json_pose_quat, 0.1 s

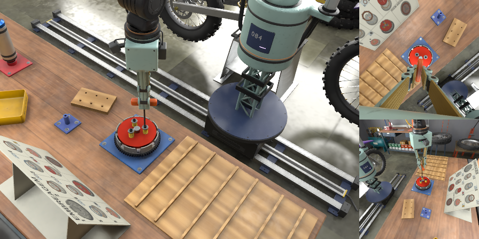R 916 -22 222, 0 0 -100, -78 -62 0, 16. Base. Camera 1454 472 960, -55 -37 -75, -61 79 6
{"arm": {"position": [0.916, -0.022, 0.222], "rotation": [0.001, 0.900, -0.435, -0.001], "gripper": 0.016}, "base": [0.000, 0.000, 0.000]}

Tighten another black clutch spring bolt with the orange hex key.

{"arm": {"position": [0.916, -0.022, 0.218], "rotation": [0.001, 0.933, -0.359, 0.000], "gripper": 0.001}}
